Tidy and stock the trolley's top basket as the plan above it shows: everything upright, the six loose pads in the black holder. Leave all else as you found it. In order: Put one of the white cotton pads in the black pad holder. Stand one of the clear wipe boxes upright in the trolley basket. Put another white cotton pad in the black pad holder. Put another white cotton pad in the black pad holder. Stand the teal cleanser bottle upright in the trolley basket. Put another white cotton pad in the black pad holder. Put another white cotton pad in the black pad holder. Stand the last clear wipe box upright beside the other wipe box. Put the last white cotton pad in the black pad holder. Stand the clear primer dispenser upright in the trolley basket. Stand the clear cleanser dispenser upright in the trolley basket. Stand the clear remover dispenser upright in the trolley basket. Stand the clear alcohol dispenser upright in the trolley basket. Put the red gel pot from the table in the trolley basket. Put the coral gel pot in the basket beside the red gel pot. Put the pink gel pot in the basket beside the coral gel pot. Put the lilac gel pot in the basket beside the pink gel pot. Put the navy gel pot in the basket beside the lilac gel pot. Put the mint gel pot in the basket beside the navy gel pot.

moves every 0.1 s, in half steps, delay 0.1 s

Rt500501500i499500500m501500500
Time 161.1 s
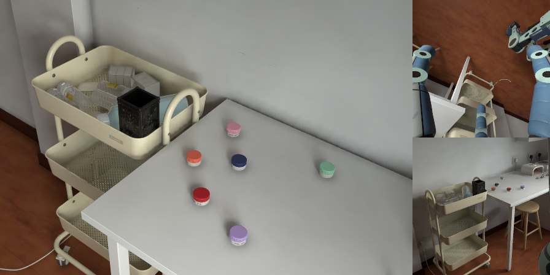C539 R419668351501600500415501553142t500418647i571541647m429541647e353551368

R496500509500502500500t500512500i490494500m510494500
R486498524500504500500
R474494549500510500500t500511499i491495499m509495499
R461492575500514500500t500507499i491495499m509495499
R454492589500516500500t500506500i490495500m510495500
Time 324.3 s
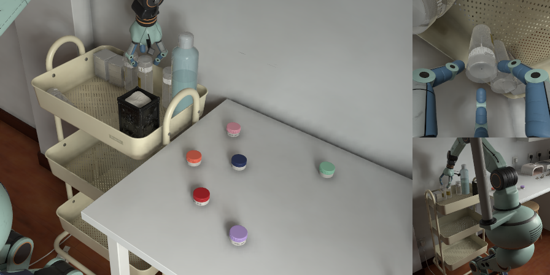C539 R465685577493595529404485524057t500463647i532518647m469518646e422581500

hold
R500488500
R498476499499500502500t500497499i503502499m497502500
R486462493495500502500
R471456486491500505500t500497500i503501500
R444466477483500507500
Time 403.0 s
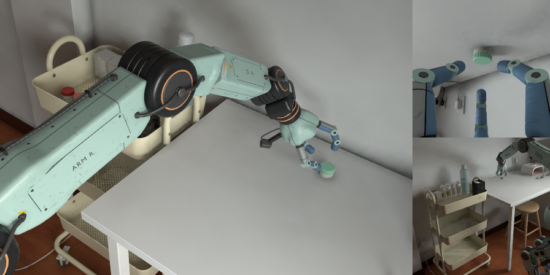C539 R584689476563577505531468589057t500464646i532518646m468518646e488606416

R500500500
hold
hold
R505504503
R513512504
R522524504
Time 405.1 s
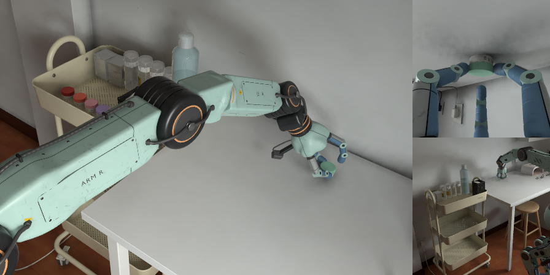C539 R592698477564577505531468589041t500470646i524515646m477513645e493622416

Ri494494498
hold
Ri495492498
hold
R500498500
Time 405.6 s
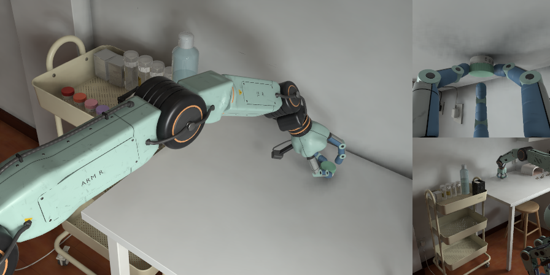C539 R592698477564577505531468589035t500472646i523516646m482510644e493622416

R500492500
R500484500
R500470500
R500458500
R500450500i495491497
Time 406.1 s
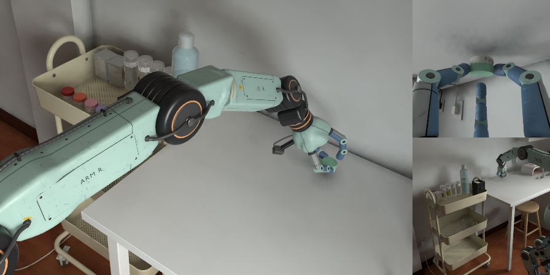C539 R592694477564577505531468589035t500472646i524516646m482510644e493620416

R500452500
R500460500
R500474500
R500486500
hold
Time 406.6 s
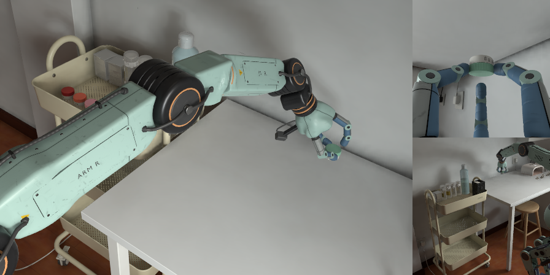C539 R592683477564577505531468589035t500472646i524515646m482510644e492613415

hold
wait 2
B500502500
B501507500
B501514500
B502521500
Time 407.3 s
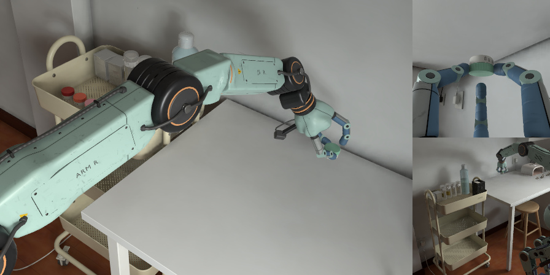C539 R591683478564577505532468589035t500472646i524515646m482510644e491613416

B502527500
B503531499
B503533499
B503533500
B503531500
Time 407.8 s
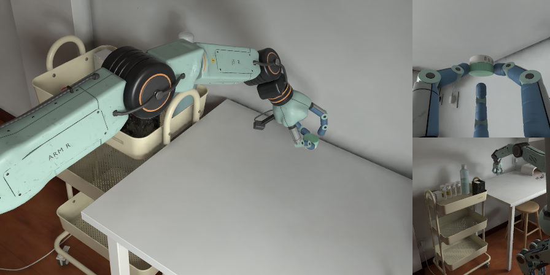C539 R578683487564577505532468589035t500472646i524515646m482510644e479613424

B502528500
B502523500
Ri495491497 B502517500
B501509499
hold
